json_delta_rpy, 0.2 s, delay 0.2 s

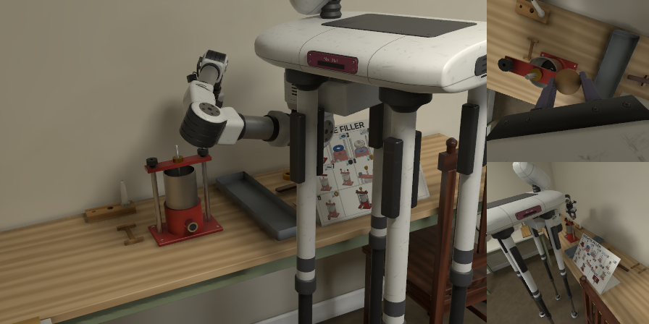R 585 118 314, 32 8 -94, 23 -97 -1, 44. Base. Camera -789 1124 894, 70 -60 -38, -66 -75 -5

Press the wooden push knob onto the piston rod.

{"arm": {"position": {"x": 0.9, "y": 26.7, "z": 2.5}, "rotation": {"roll": 0.2, "pitch": -0.7, "yaw": 3.2}, "grip": 0.31}}
